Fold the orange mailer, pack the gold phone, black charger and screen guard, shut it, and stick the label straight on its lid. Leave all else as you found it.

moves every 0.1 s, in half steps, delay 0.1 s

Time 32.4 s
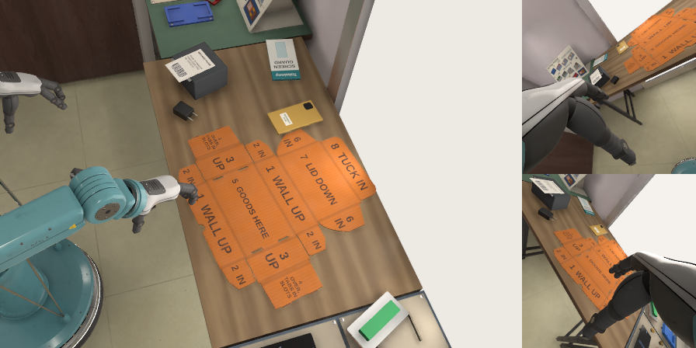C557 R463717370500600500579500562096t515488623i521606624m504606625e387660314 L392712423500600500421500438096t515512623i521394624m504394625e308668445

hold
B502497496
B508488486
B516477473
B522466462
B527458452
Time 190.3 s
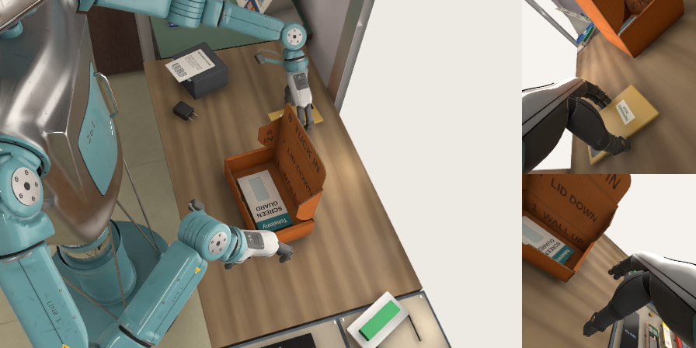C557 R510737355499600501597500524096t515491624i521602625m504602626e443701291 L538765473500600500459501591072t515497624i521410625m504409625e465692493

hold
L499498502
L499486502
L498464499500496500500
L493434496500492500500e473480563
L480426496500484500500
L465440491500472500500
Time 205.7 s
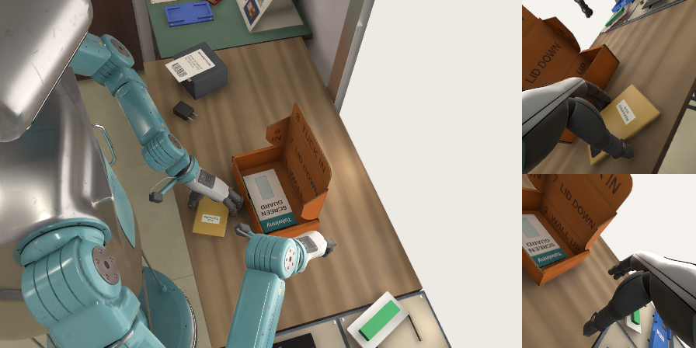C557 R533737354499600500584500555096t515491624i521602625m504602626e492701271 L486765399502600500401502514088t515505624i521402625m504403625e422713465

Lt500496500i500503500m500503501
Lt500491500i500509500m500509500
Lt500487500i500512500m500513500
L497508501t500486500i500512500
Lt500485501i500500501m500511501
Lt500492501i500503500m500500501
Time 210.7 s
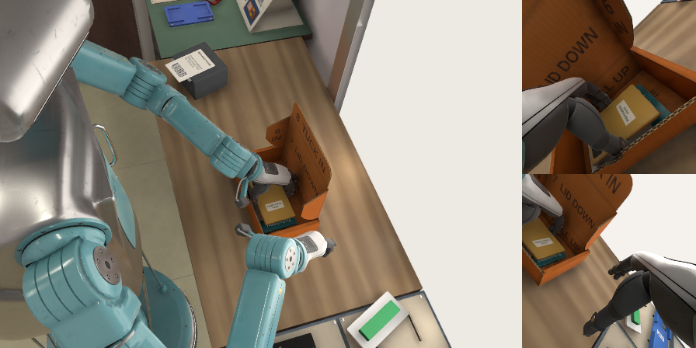C557 R533737354499600500584500555096t515491624i521602625m504602626e492701271 L521761406500600500406500466072t515498624i521412626m504411625e443711448

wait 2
L500502500t500491500i500506500m500503500
Lt501500500i500501500m500501500
Lt500501500i500499500m500499500
Lt500501500i500498500m500498500
Lt500501500i500498500m500497500
Lt500502500i500497500m500497500
Lt500503500i500497500m500497500
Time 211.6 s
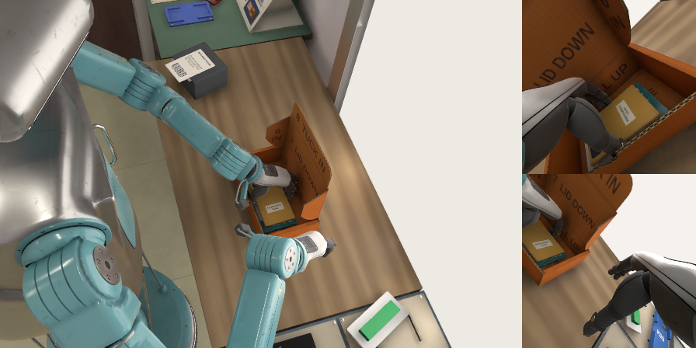C557 R533737354499600500584500555096t515491624i521602625m504602626e492701271 L521763406500600500406500466077t515501624i521409625m504408625e443712447

Lt500501500i500496500m500496500
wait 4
Lm501499500
hold
L499482502
L500450500
L493426502
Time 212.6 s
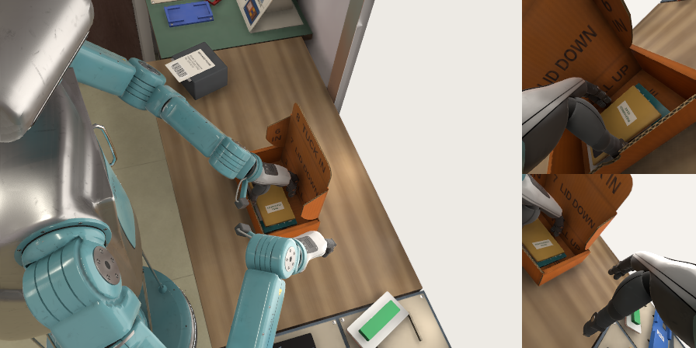C557 R533737354499600500584500555096t515491624i521602625m504602626e492701271 L521760406500600500406500466083t515502624i521405626m505404625e443712447

L484420503e509482524
L460430508501500496500e493488534
L428448514503498492500
L408464529503500492500
L409472546502502494500
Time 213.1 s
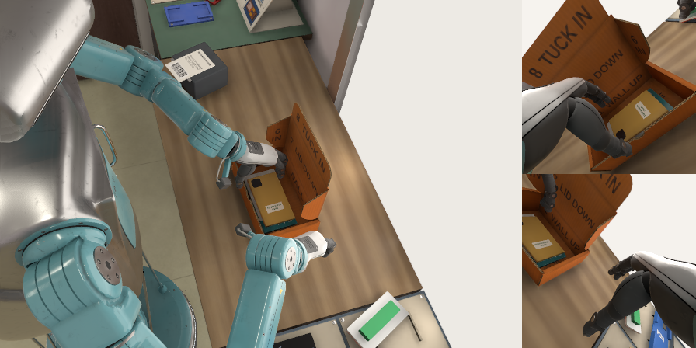C557 R533737354499600500584500555096t515491624i521602625m504602626e492701271 L510742408504600501406505466083t515502624i521405626m505404625e441709455

L424482565503506499500
L441490584501508504500e428470584
L453496596497508508500e425454587
L458498600497508509500
L453506596497498508500
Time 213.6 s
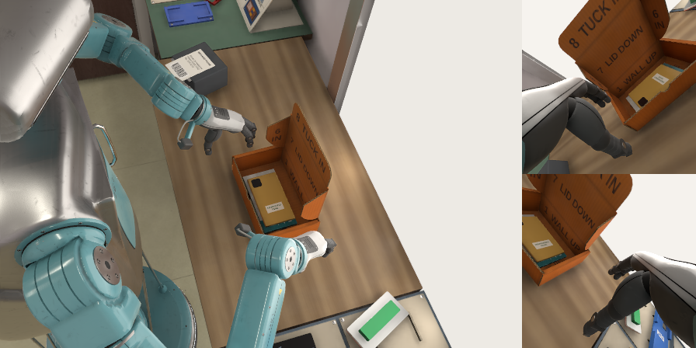C557 R533737354499600500584500555096t515491624i521602625m504602626e492701271 L493738429504600501404504471083t515502624i521405626m505404625e422704475

L448512588498484506500
L443518576499472504500
L443522565499464502500
L445524558502462501500
L446524554502462501500e454480512
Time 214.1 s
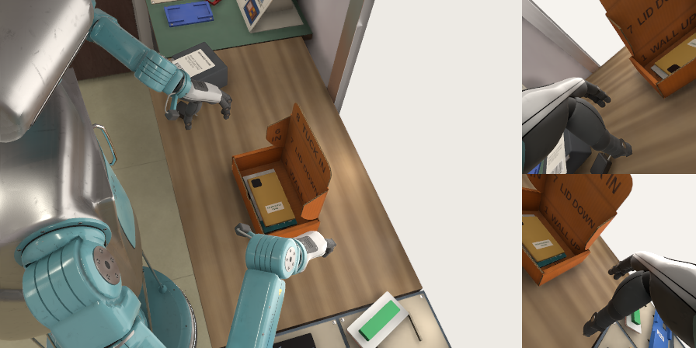C557 R533737354499600500584500555096t515491624i521602625m504602626e492701271 L478742450500600499412500453083t515502624i521405626m505404625e402695486

L444522553500460500500
L444522553500460500500
L444524553502462501500
L444524553502462501500
L458518543500470500500
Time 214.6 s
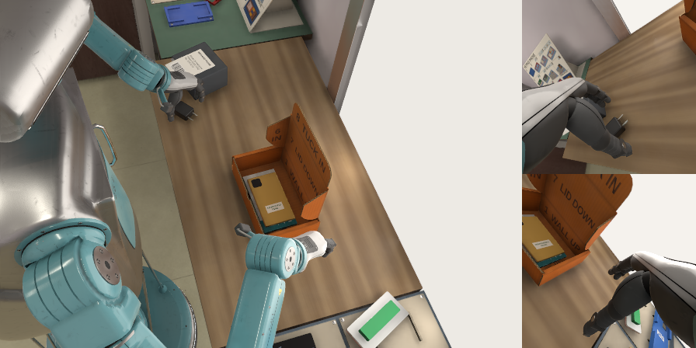C557 R533737354499600500584500555096t515491624i521602625m504602626e492701271 L464748464500600500434500425083t515502624i521405626m505404625e389690488

L480508521500484500500
hold
hold
hold
L500500500
L500506500t500493500i500505500m500505500
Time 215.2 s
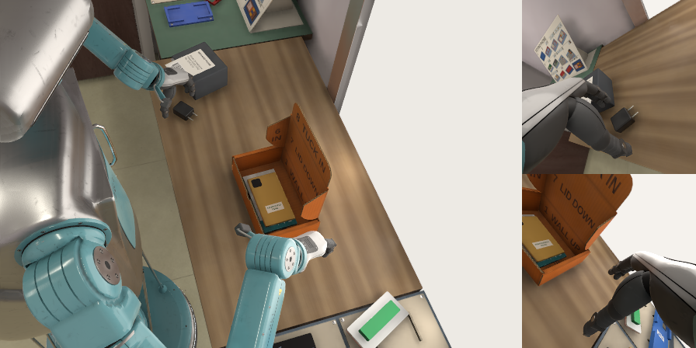C557 R533737354499600500584500555096t515491624i521602625m504602626e492701271 L460750468500600500443500418083t515502624i521405626m505404625e386687489

L501518503505500497500t500487500i500511500m500511500
L501526503508500494500t500487500i500511500m500512500
L501530503508500494500t500498500i500505500m499507500
L503530505508500494500t501495500i500502500m500501500
L503532505t500498500i500502500m500502500
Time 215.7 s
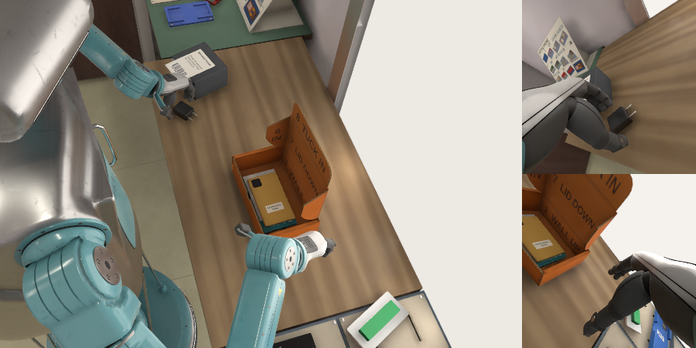C557 R533737354499600500584500555096t515491624i521602625m504602626e492701271 L460756469504600505443507418061t515491624i521415626m504415625e386690487

L504530506t500498500i500501500m500501500
L504526508t500493500i500506500m500504500
L504522508t500499500i500500499m500501500
L504520508t500494500i500504500m500503500
L503514505t500501500i500501500
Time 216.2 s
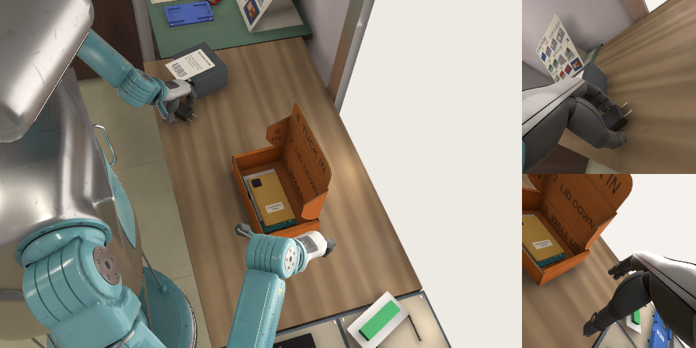C557 R533737354499600500584500555096t515491624i521602625m504602626e492701271 L461763471505600507443508418052t515486624i521419625m504418626e386694485

Li500501500
hold
hold
Lt500495500i500506500m500506500
Lt500489500i500511500m500511500
Lt500489500i500512500m500512500
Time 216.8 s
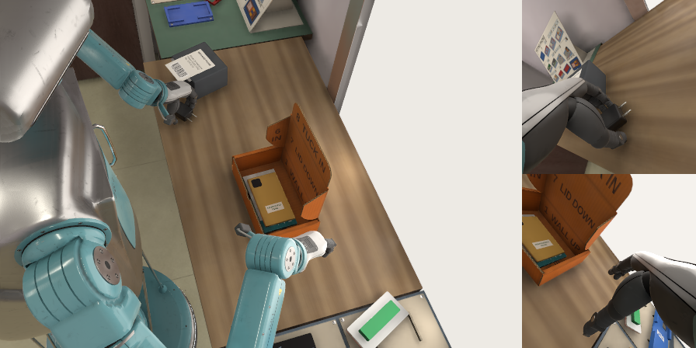C557 R533737354499600500584500555096t515491624i521602625m504602626e492701271 L462764471505600507443508418046t515484624i521423625m504422626e386694485

Lt500489500i500512500m500513500
Lt500501500i500501500m500501499
Lt500495498i500501499m500500498
Lt501488497i500503498m500501498
Lt501486497i500506498m500503499
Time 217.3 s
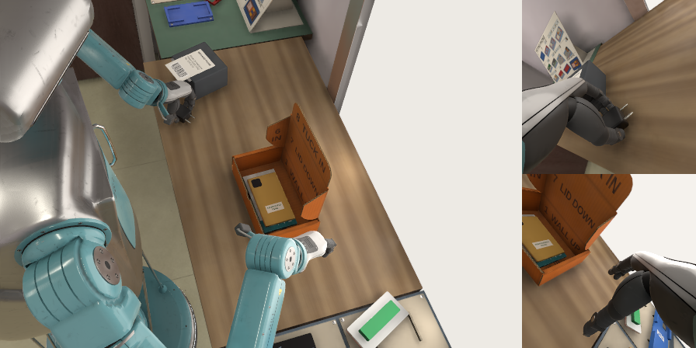C557 R533737354499600500584500555096t515491624i521602625m504602626e492701271 L462764471505600507443508418035t515479624i521430625m504429625e386694485

Lt501488498m500504499
Lt501488498i499508499m500506499
hold
hold
hold
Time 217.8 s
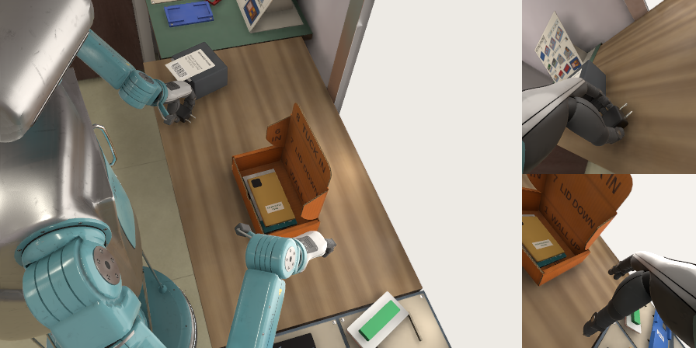C557 R533737354499600500584500555096t515491624i521602625m504602626e492701271 L462764471505600507443508418033t515478624i521430625m504430626e386694485

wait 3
L500494500
L500482500e504488508
L503460499502502501500e504478514
L509434492500506500500
L520430477500516500500
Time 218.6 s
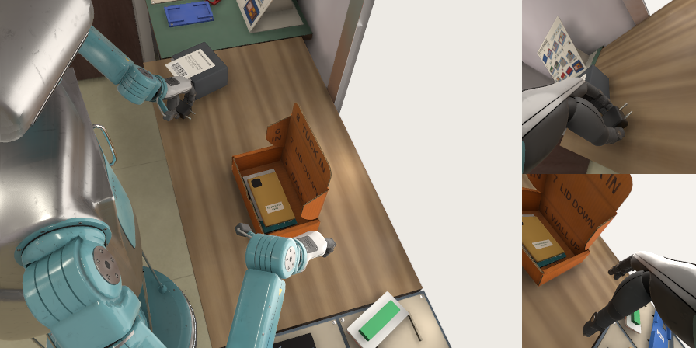C557 R533737354499600500584500555096t515491624i521602625m504602626e492701271 L462758471505600507442508419033t515478624i521430625m504430626e386692486

L537446458500528500500
L548464444500536500500
L552472439500538500500
L552474439500540500500
L552474439500540500500
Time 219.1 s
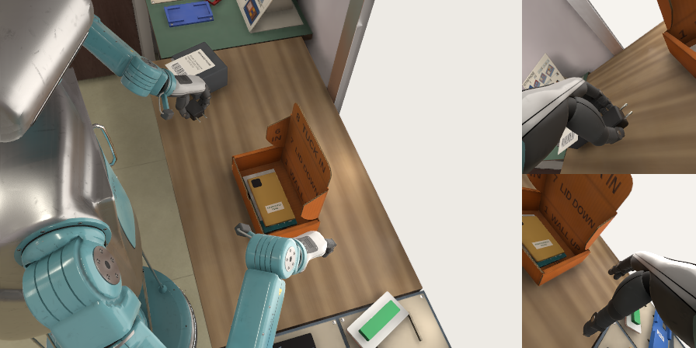C557 R533737354499600500584500555096t515491624i521602625m504602626e492701271 L473746458506600506422508438033t515478624i521430625m504430626e392692487

L552474439498540499500t500488497i500508498e546512496
L554474440498538499500e550510495
L554476433501534498500e559518486
L554480419501528498500e573530471
L551488409500516500500
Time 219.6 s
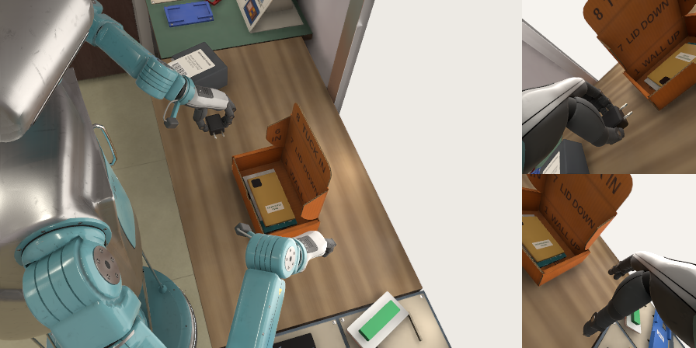C557 R533737354499600500584500555096t515491624i521602625m504602626e492701271 L487739441508600503406509468033t515478624i521431625m504430626e405697485

L545496403498502499500
L543502403498494499500
L542504404500490500500e585540416
L549508417500492500500e576524422
L558512439500494500500e561512436
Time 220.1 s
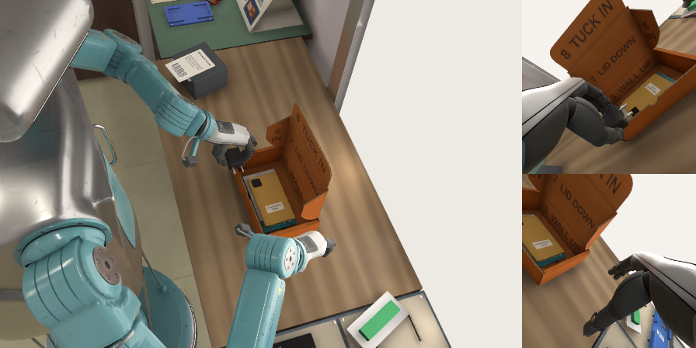C557 R533737354499600500584500555096t515491624i521602625m504602626e492701271 L499739416508600503406509468033t515478624i521431625m504430626e428709467

L564518460
L565520475
L563522483
L563522487
L549516491
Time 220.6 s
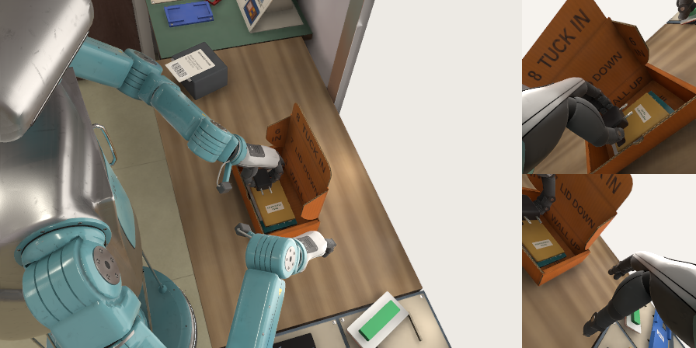C557 R533737354499600500584500555096t515491624i521602625m504602626e492701271 L516744407507600503406508466033t515478624i521431625m504430626e441710453

L525508496
hold
hold
hold
hold
L499528502
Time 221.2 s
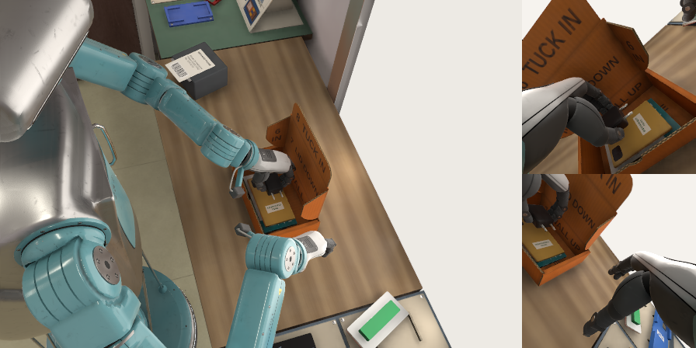C557 R533737354499600500584500555096t515491624i521602625m504602626e492701271 L521746406508600503406508466033t515478624i521431625m504430626e444710450

L499554502
L500556500e491510497
L500538500
L502526501
L500522500
